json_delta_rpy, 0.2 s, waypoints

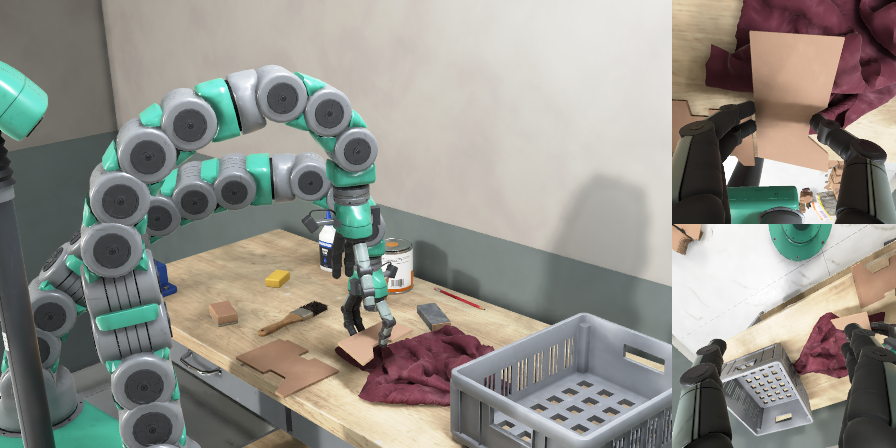R 352 -401 318, 0 0 -100, 51 86 0, 126, tips 0 -75 146, 12 74 147, -12 74 147. L 560 -244 99, 1 0 -100, -9 -100 0, 57, tips 0 37 145, 12 -37 147, -12 -38 146. Camera -625 -1305 877, 68 66 -32, 68 -73 -4

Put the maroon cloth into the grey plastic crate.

{"right": {"position": {"x": 3.7, "y": 1.0, "z": -0.5}, "thumb": {"thumb_x": 0.0, "thumb_y": 2.5, "thumb_z": 0.0}, "index": {"index_x": 0.0, "index_y": -2.5, "index_z": 0.0}, "middle": {"middle_x": 0.0, "middle_y": -2.5, "middle_z": 0.0}}, "left": {"position": {"x": -0.9, "y": 1.0, "z": 2.1}, "rotation": {"roll": 0.0, "pitch": 0.0, "yaw": -0.5}, "grip": 0.33, "thumb": {"thumb_x": 0.0, "thumb_y": -12.3, "thumb_z": -1.9}, "index": {"index_x": 0.0, "index_y": 10.5, "index_z": -1.1}, "middle": {"middle_x": 0.0, "middle_y": 9.4, "middle_z": -0.9}}}
